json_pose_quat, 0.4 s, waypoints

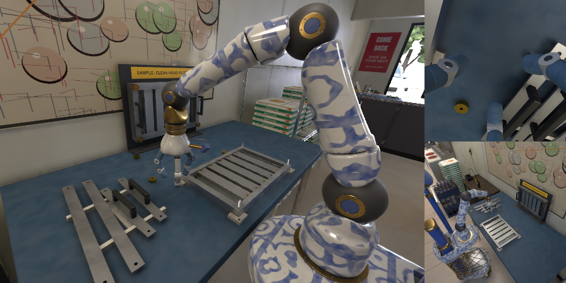R 484 132 958, 1 0 -100, 5 100 0, 58, tips 0 -37 147, 32 18 147, -32 18 147. Base. Camera 73 455 1301, 59 -70 -39, -74 -66 7
{"arm": {"position": [0.484, 0.132, 0.958], "rotation": [0.005, 0.025, 1.000, -0.002], "gripper": 0.058, "thumb": [0.000, -0.037, 0.147], "index": [0.032, 0.018, 0.147], "middle": [-0.032, 0.018, 0.147]}, "base": [0.000, 0.000, 0.000]}

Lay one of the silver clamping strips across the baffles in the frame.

{"arm": {"position": [0.525, 0.270, 0.956], "rotation": [0.003, 0.035, 0.999, 0.003], "thumb": [0.000, -0.037, 0.146], "index": [0.032, 0.018, 0.146], "middle": [-0.032, 0.018, 0.146]}}
